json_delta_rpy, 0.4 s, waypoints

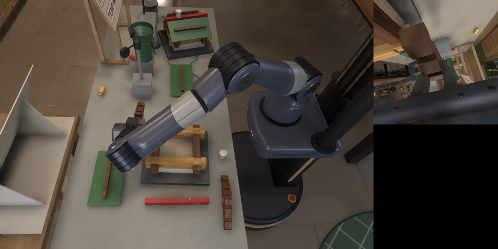R 599 112 157, -2 -83 -55, 100 -2 0, 24. Base. Camera 485 591 839, -6 -57 -82, -100 3 5

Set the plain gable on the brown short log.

{"arm": {"position": {"x": -52.9, "y": 53.4, "z": -2.6}, "rotation": {"roll": -0.1, "pitch": 0.1, "yaw": -0.9}, "grip": 0.00}, "base": {"forward": -0.1, "left": 0.0, "turn_left": 0.0}}
